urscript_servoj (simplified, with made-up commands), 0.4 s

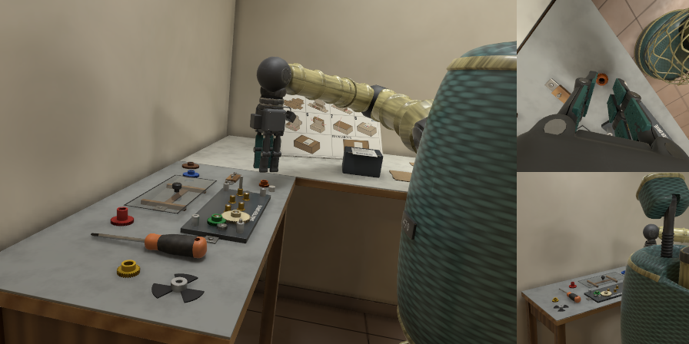R joints 146 86 47 137 -78 -97 23, 458 -397 64, -1 0 -100, -45 89 0, 29. Torso joints 449. Base. Camera 405 589 293, 7 -97 -25, -99 -9 9
servoj([2.5500, 1.4995, 0.8174, 2.3883, -1.3645, -1.6878, 0.4079])
rq_move(188)
set_torso([0.449])
set_base([0.000, 0.000, 0.0000])

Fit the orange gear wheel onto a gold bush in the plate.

servoj([2.5118, 1.5185, 0.7772, 2.4016, -1.4331, -1.6466, 0.4020])
rq_move(187)
set_base([0.000, 0.000, 0.0001])
